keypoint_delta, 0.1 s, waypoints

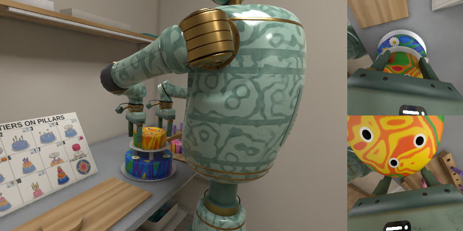R -28 309 1022, 0 100 1, -55 -1 84, 78. L -161 315 933, -1 100 -1, -56 0 83, 78. Base. Camera 1292, 1 21 98, 100 -6 0

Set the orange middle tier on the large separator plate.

R500500501497500503502500496 L499498500503499498499500505 B500500500
